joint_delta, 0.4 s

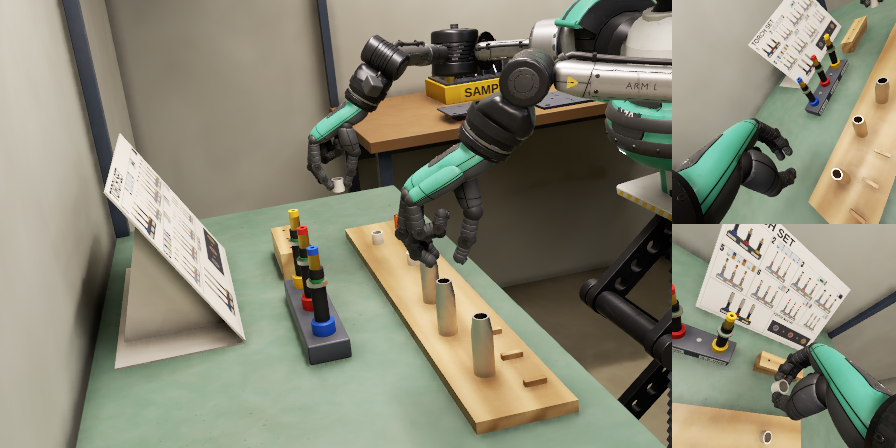R joints 94 52 -80 109 56 -87 72, 554 -198 146, -1 0 -100, 96 -29 -1, 14, tips 15 31 124, 24 59 125, 6 60 125, -10 42 57, -22 41 52. L joints 116 74 -100 105 96 -60 1, 523 288 179, -1 1 -100, -86 50 1, 18, tips 15 -31 124, 24 -63 125, 7 -63 125, -10 -40 66, -22 -39 59. Torso joints 249. Base. Camera 774 1106 519, -15 -93 -32, -97 20 -12

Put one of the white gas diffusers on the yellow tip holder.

R544308493295501488480486t499508498i499498499m500496498r500501499l500501499 L500500500500501500500501t500500500i500500500m500500500r500500501l500500500 B500500500
